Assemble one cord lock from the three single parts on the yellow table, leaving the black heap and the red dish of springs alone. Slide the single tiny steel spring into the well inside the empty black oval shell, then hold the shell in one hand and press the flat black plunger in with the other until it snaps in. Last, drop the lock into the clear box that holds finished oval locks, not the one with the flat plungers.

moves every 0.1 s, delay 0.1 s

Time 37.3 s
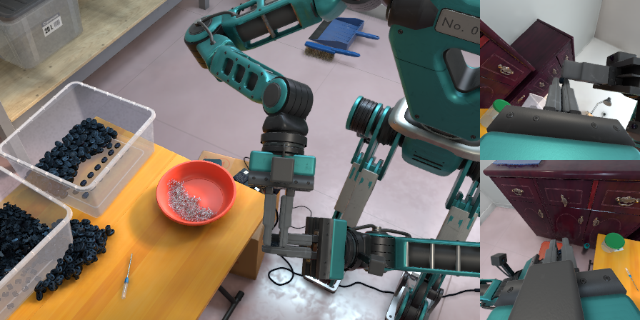C549 R512652340490555417401498511012e486641449 L510658344411458483510446583006e630665343

hold
L500503502500500499500
hold
L500500500
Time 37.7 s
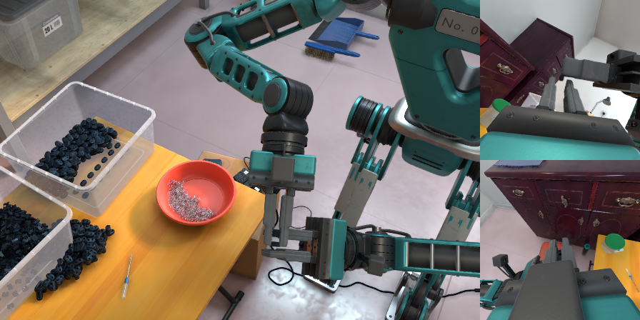C549 R512652340490555417401498511012e486641449 L510659345411458483510446583024e630665343

hold
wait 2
Re496492500
Re493487501
R500498499e494487499
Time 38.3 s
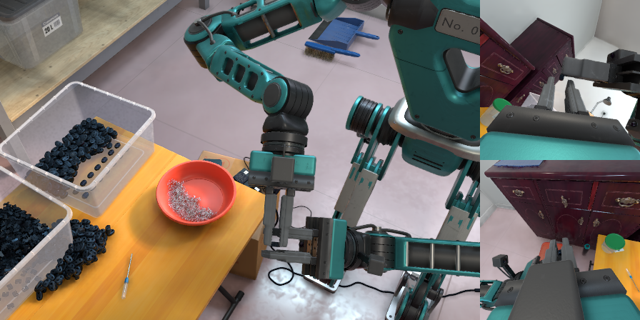C549 R512652340490555417401498511012e485640449 L510659345411458483510445583023e630665343

R500493496
R493488495500501500500
R476488500500504499500
R459490509500507497500
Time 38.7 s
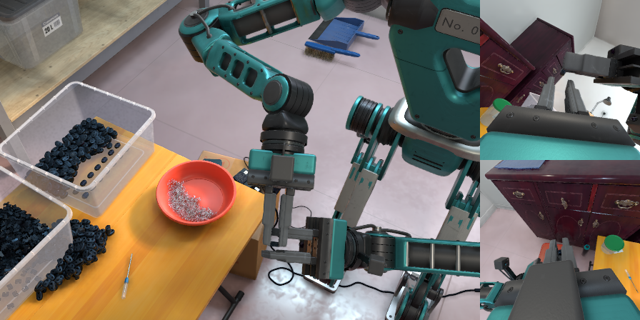C549 R511649338489555417401498512012e483636447 L510659345411458483510446583023e630665343

R452492519499510496500
R453496527499512496500
R455499532500513496500
R456501535500514495500
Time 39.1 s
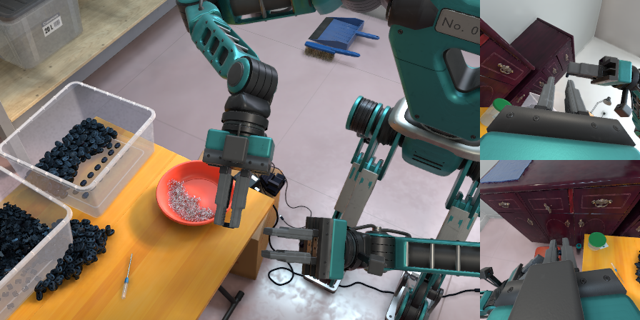C549 R492646346481555419403504525012e482627460 L510659345411458483510446583023e630665343

R457503536500514495500
R458505537500513496500
R460507539500513495500
R461507539500513495500
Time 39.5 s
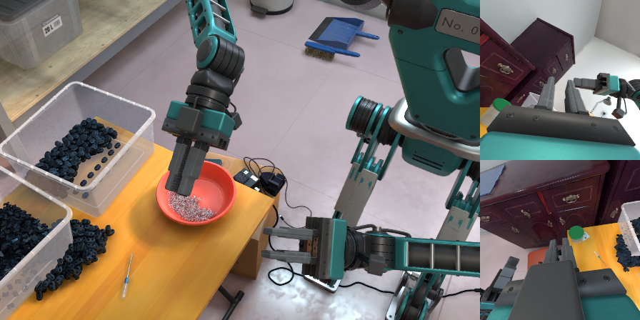C549 R473647362468556424411510545012e485612477 L510659345411458483510446583023e630665343

R462508539500513495500e514467522
R462510540500514496500
R462511541500514496500
R463512541500513495500
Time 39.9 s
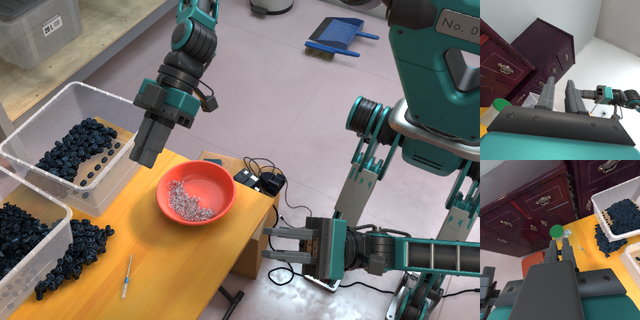C549 R457651380458558431423517561012e491596487 L510659345411458483510446583023e630665343

R464513541500513495500
R465515541500513495500
R466516541500513496500
R466517541500513496500
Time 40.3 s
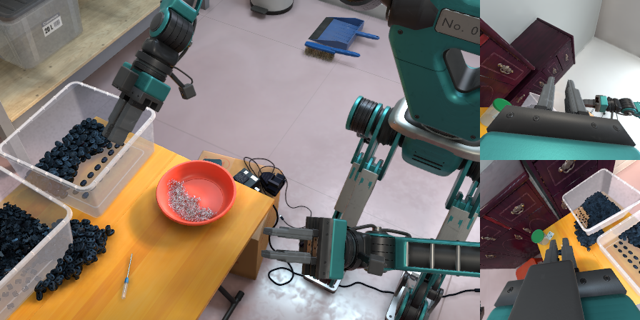C549 R441656398449562440438523575012e495589491 L510658345411458483510445583023e630665343

R466518541500514495500
R467520540500514495500
R468521540500513495500
R469523540500513495500
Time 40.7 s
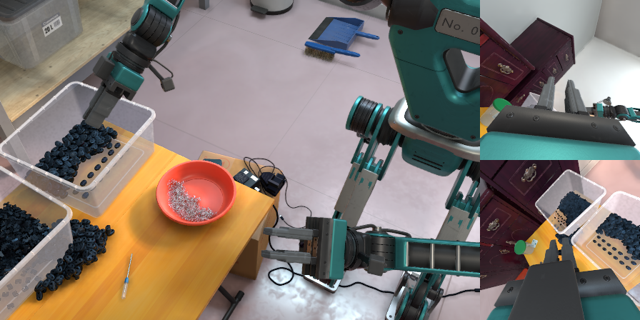C549 R426664416443565450456527586012e496588492 L510659345411458483510445583023e630665343

R469525539500513496500
R470528538500513496500
R471530537500514495500
R474529534500513496500
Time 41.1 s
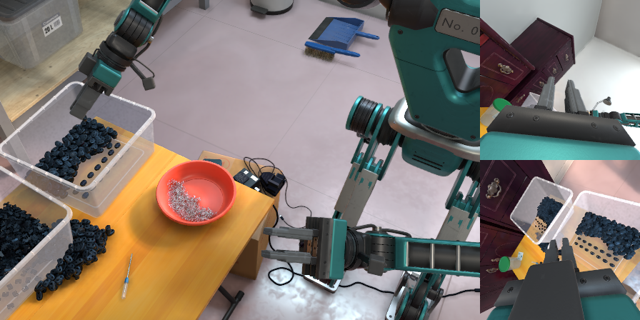C549 R413675434439569462476530592012e493592489 L510659345411458483510445583023e630665343

R479526527500510497500
R483523521500508497500
R485522519501508497500
R483528521500510496500
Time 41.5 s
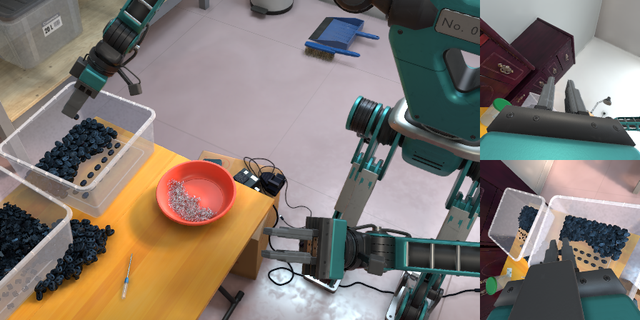C549 R404687446437572472493531595012e488598483 L510659345411458483510445583023e630665343

R480537524499512495500 Le500500500
R480546523499512495500
R484551518500512495500
R488546513501510497500
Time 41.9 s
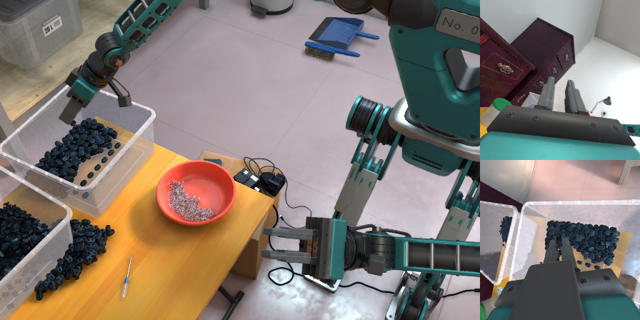C549 R396703455438576482511532594012e487617481 L510659345411458483510445583023e630665343

R493542506500507498500
R497529501500504499500
R499512499
hold
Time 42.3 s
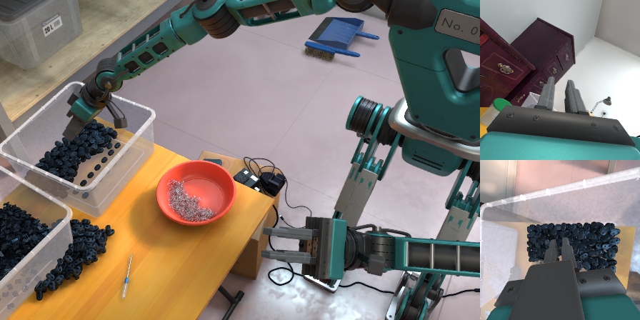C549 R393721459440579488523531592012e489639469 L510659345411458483510445583023e630665343

hold
R500500499
hold
R500500500500500500516
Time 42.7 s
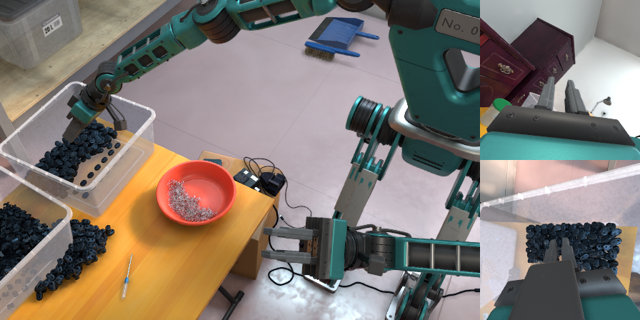C549 R392721459439579489523531592012e489640468 L510659345411458483510446583023e630665343

hold
hold
hold
R500495500
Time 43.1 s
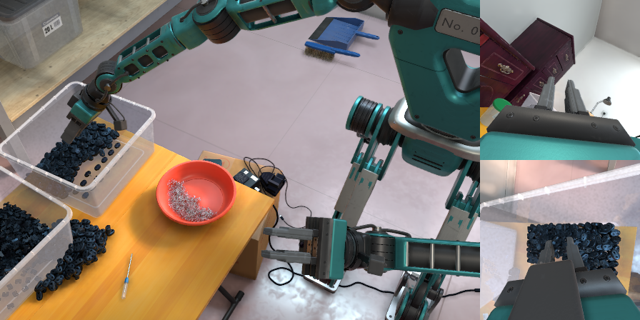C549 R392721459439579489523531592028e489640468 L510659345411458483510446583023e630665343

R502481500
R506467501
R511460502
R515458503
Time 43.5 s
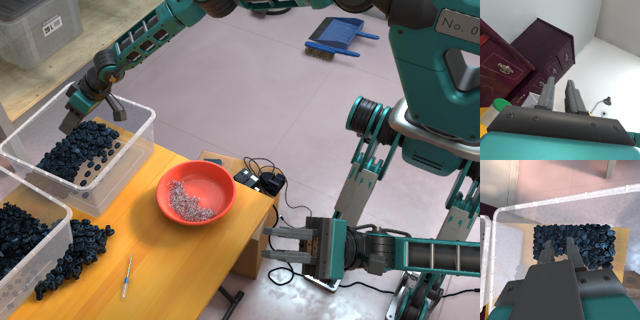C549 R394711460439579489523530593028e488630476 L510658345411458483510446583023e630665343

R517459503
R517463502
R512477501e503467504
R505491500
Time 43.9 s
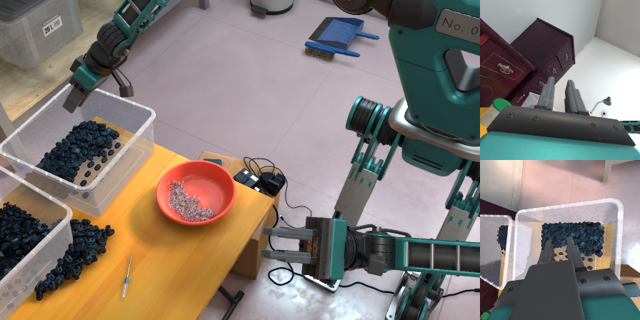C549 R401694461439579489523530593028e487604482 L510658345411458483510446583023e630665343

hold
R500501500
hold
hold
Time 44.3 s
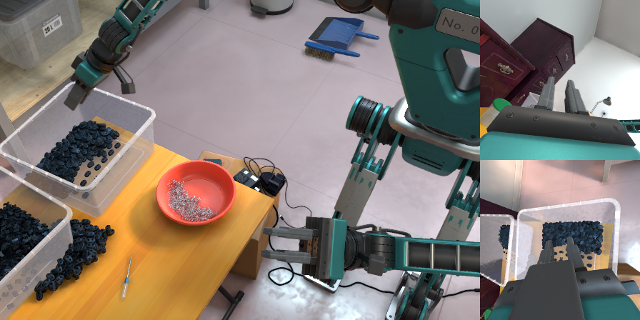C549 R402693461439579489523531592028e487601483 L510659345411458483510446583023e630665343

hold
hold
hold
hold
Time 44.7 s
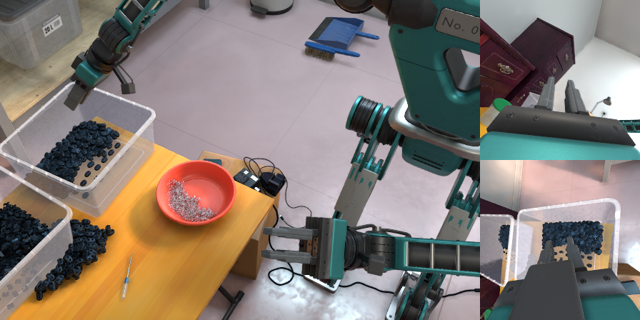C549 R402693461439579489523531592028e487601483 L510659345411458483510445583023e630665343

hold
hold
hold
hold
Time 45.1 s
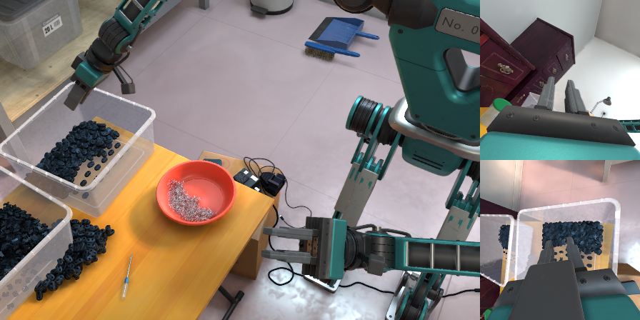C549 R402693461439579489523531592028e487601483 L510659345411458483510445583023e630665343

hold
hold
hold
hold
hold
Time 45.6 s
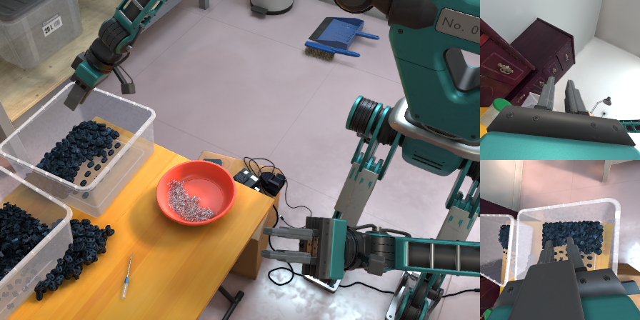C549 R402693461439579489523531592028e487601483 L510659345411458483510445583023e630665343

hold
hold
hold
hold
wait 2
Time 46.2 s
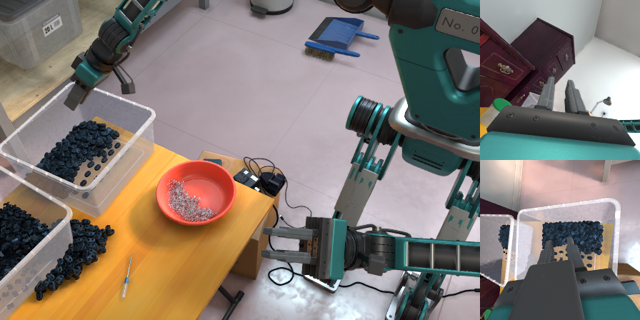C549 R402693461439579489523531592028e487601483 L510659345411458483510445583023e630665343

hold
hold
hold
hold
hold
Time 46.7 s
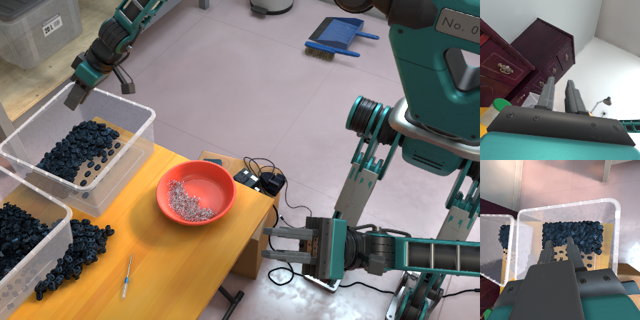C549 R402693461439579489523531592028e487601483 L510659345411458483510445583023e630665343

hold
hold
hold
hold
